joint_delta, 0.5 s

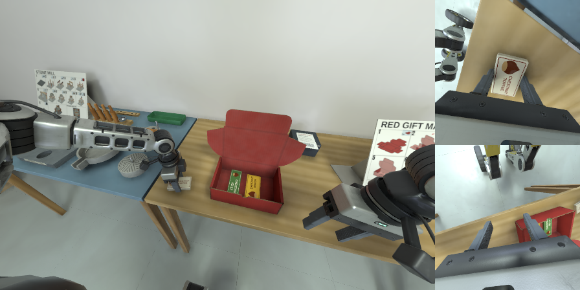R joints 93 68 -95 138 93 -74 70, 296 -178 922, 0 24 -97, 1 97 24, 66. L joints 88 53 -116 102 84 -59 -24, 423 250 775, 2 -7 -100, 96 28 0, 55. Torso joints 380. Base. Camera 123 20 1263, 74 18 -64, 24 -97 0

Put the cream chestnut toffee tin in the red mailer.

R501501501500502499499500 L576508505545542445546491 T499 B500500500
